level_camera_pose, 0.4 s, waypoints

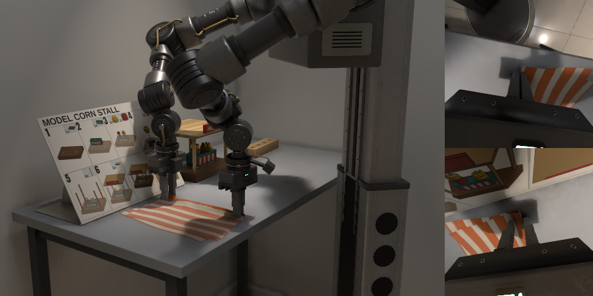R -158 499 1497, 0 100 0, 61 0 79, 21. L 40 499 1345, 0 100 0, -61 0 -79, 2. Base. Camera 519, 0 23 97, 100 0 0
R460625624500600500561500579021 L510625586500600500439500421002 B500500500

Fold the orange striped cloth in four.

R460624624500600500561500579032 L510625586500600500439500421000
